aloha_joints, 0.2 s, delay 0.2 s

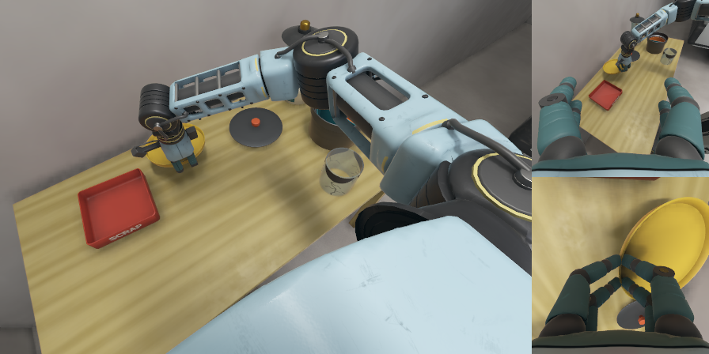R joints 84 22 -103 79 -104 69 -112, 553 -81 95, 19 -2 -98, 98 -10 19, 0, tips 19 -5 129, 19 8 130, -19 8 131, -19 -5 130. L joints -7 58 55 130 -58 89 -115, 350 281 449, 45 -76 -47, -87 -49 -5, 112, tips 19 66 131, 19 -66 131, -19 -66 131, -19 66 131. Torso joints 766. Base. Head -35 58. Camera 110 -37 632, 43 -31 -85, -57 -82 0
[-0.131, 1.011, 0.967, 2.261, -1.007, 1.550, -2.003, 1.00, 0.019, 0.066, 0.131, 0.019, -0.066, 0.131, -0.019, -0.066, 0.131, -0.019, 0.066, 0.131, 1.464, 0.378, -1.806, 1.385, -1.808, 1.205, -1.955, 0.00, 0.019, -0.005, 0.129, 0.019, 0.008, 0.130, -0.019, 0.008, 0.131, -0.019, -0.005, 0.130, 0.766, 0.000, 0.000, 0.000, -0.610, 1.011]

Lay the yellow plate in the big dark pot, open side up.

[-0.131, 1.011, 0.967, 2.261, -1.007, 1.550, -2.003, 1.00, 0.019, 0.066, 0.131, 0.019, -0.066, 0.131, -0.019, -0.066, 0.131, -0.019, 0.066, 0.131, 1.580, 0.671, -1.779, 1.675, -1.784, 1.337, -1.703, 0.00, 0.019, 0.015, 0.116, 0.019, -0.026, 0.105, -0.019, -0.028, 0.103, -0.019, 0.029, 0.104, 0.766, 0.000, 0.000, 0.000, -0.609, 1.011]
